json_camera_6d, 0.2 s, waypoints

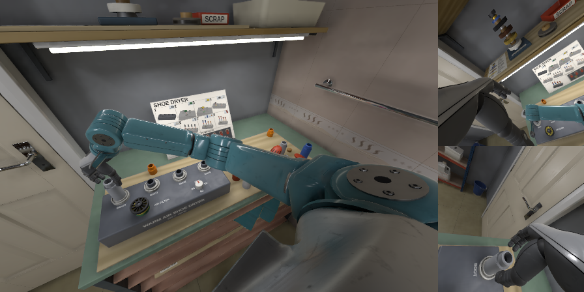R -352 110 463, 2 78 62, -97 -13 19, 57, tips 14 11 125, 21 83 126, 4 82 125. L -173 -186 139, 0 77 64, 67 48 -57, 96, tips 15 12 123, 21 -106 124, 4 -106 125. Base. Camera 563, 0 -77 -64
{"right": {"position": [-0.352, 0.110, 0.463], "rotation": [-0.226, 0.607, -0.762, -0.974, -0.127, 0.188], "gripper": 0.057, "thumb": [0.014, 0.011, 0.125], "index": [0.021, 0.083, 0.126], "middle": [0.004, 0.082, 0.125]}, "left": {"position": [-0.173, -0.186, 0.139], "rotation": [0.744, -0.429, 0.512, 0.668, 0.478, -0.570], "gripper": 0.096, "thumb": [0.015, 0.012, 0.123], "index": [0.021, -0.106, 0.124], "middle": [0.004, -0.106, 0.125]}, "base": [0.000, 0.000, 0.000]}

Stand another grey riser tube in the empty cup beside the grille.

{"right": {"position": [-0.340, 0.075, 0.439], "rotation": [-0.226, 0.605, -0.763, -0.974, -0.126, 0.189], "gripper": 0.066, "thumb": [0.015, 0.006, 0.124], "index": [0.021, 0.087, 0.126], "middle": [0.004, 0.087, 0.125]}, "left": {"position": [-0.173, -0.186, 0.139], "rotation": [0.744, -0.430, 0.512, 0.668, 0.478, -0.570], "gripper": 0.096, "thumb": [0.015, 0.012, 0.123], "index": [0.021, -0.106, 0.124], "middle": [0.004, -0.106, 0.125]}, "base": [0.000, 0.000, 0.000]}
